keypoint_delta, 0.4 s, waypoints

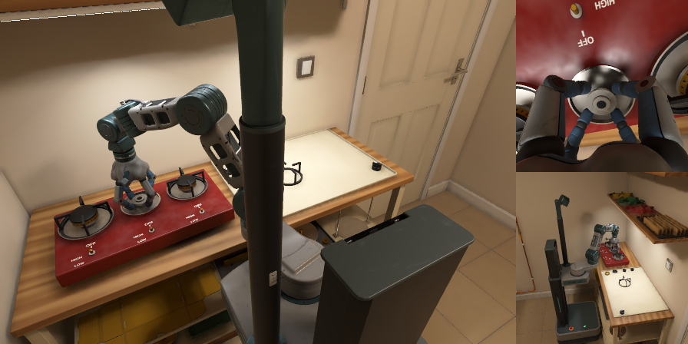R -400 622 760, 0 100 0, -87 0 49, 54, tips 0 -37 156, 36 0 156, 0 36 156, -37 0 156. Base. Camera 711, -2 57 82, 100 3 0

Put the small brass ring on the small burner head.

R500500500507500496493500504t500497501i505500501m500505501r495500501 B500500500
